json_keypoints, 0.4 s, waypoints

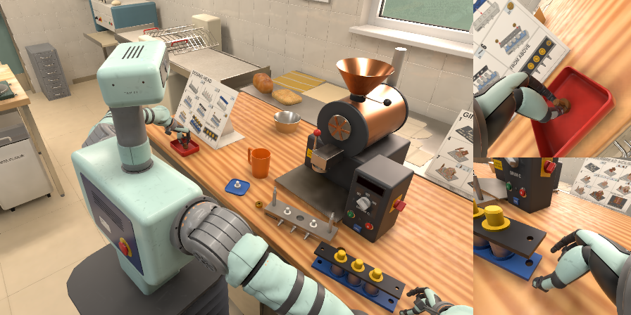R 425 -540 35, -6 54 -84, 99 11 0, 37, tips 13 5 105, 12 73 106, 6 37 62. L 523 565 29, 0 0 -100, -97 22 0, 2, tips 13 -30 104, 13 -50 105, 6 -38 56. Base. Camera -247 -559 870, 58 58 -57, 70 -71 -1
{"right": {"points": [432.7, -605.2, 135.8, 397.1, -543.4, 35.3, 453.8, -537.0, 35.2], "thumb": [12.7, 5.3, 104.5], "index": [12.5, 73.1, 105.6], "middle": [5.6, 37.0, 61.8]}, "left": {"points": [523.0, 565.5, 149.4, 512.6, 567.7, 29.3, 533.7, 562.9, 29.4], "thumb": [13.0, -29.6, 104.1], "index": [13.1, -50.2, 105.1], "middle": [5.7, -37.5, 55.7]}, "base": [0.0, 0.0, 0.000]}

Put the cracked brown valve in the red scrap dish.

{"right": {"points": [433.5, -606.0, 135.1, 398.0, -544.1, 34.6, 454.4, -537.7, 34.5], "thumb": [12.8, 5.7, 104.5], "index": [12.6, 73.8, 105.6], "middle": [5.6, 37.0, 62.0]}, "left": {"points": [523.5, 565.4, 149.0, 508.5, 568.7, 29.0, 538.4, 561.9, 29.0], "thumb": [12.7, -22.2, 104.2], "index": [13.1, -57.4, 105.1], "middle": [5.8, -37.5, 56.7]}, "base": [0.4, -0.6, 0.000]}
